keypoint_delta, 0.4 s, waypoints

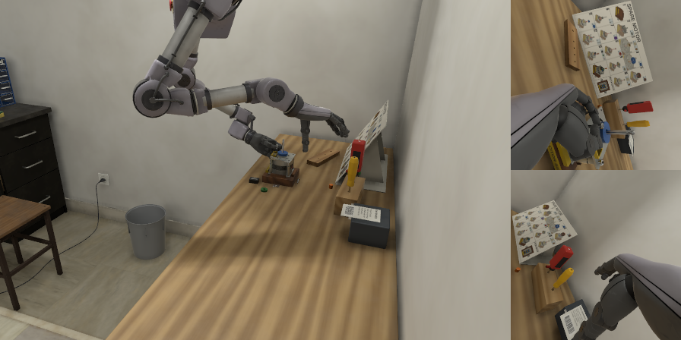R 210 371 1049, 36 93 0, 89 -34 32, 96, tips 15 -12 123, 26 105 124, 5 106 125, -16 106 122, -40 102 103. L 105 543 1423, 37 -6 -93, -83 -47 -30, 0, tips 15 -39 108, 21 -50 110, 5 -44 67, -12 -41 59, -28 -39 53. Base. Camera 658, 1 41 91, 100 -3 0

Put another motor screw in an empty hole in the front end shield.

L500505500t502497499i500504497m500500500r500500500l500500500 B500500500
